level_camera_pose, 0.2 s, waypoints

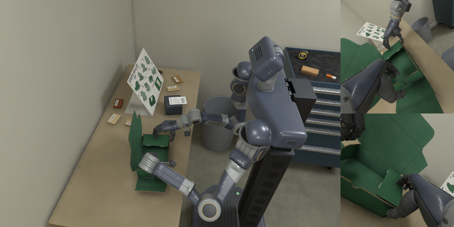R -13 1162 1058, -27 96 2, -96 -27 5, 80, tips 15 0 124, 21 94 125, 3 97 124, -12 90 122, -28 92 108. L -57 1125 820, -3 100 4, -1 3 -100, 43, tips 15 -18 124, 21 -76 125, 4 -76 125, -13 -76 122, -28 -78 109. Base. Camera 1241, 1 68 74, 100 -2 0
R497790514473596502404473505080t500500500i500500500m500500500r500500500l500500500 L486781455497600504499503400043t500500500i500500500m500500500r500500500l500500500 B500500500

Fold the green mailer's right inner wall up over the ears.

R497792515475597501403475505078t500502500m501499501 L486780442499599510505510401043t500500501
